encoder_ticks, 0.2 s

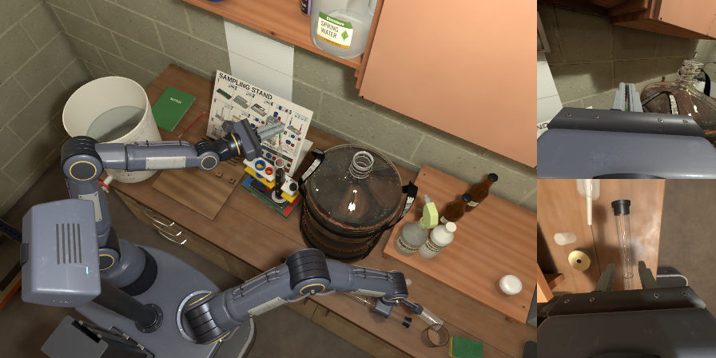R joints 29 42 -34 73 9 49 31, 396 -625 81, 0 -9 -100, -100 -5 0, 42. L joints -34 29 3 95 7 -23 -24, 587 -119 488, 82 -58 0, -58 -82 0, 5. Torso joints 580. Base. Camera 8 -456 1448, 39 25 -89, 51 -86 -2
2373,2528,1660,2882,2150,2607,2405,42,1665,2378,2081,3129,2129,1791,1773,5,580,0,0,2048

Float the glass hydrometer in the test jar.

2361,2504,1651,2876,2140,2640,2410,42,1694,2405,2101,3163,2093,1731,1794,5,580,0,0,2048
